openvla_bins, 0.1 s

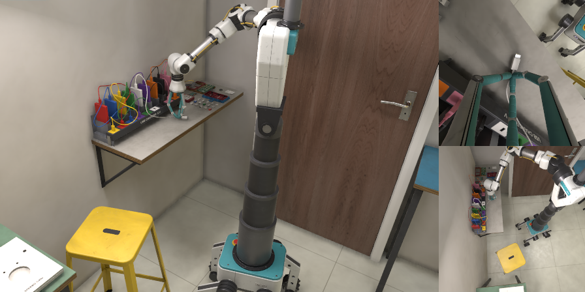R -216 -158 1965, -4 85 52, -26 49 -83, 0, tips 0 -7 201, 6 3 201, -3 4 200. Base. Camera 1737, 4 -85 -52

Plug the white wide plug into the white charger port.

128 128 127 128 128 128 0 128 128 128 128 128 128 128 128 128 128 128 128
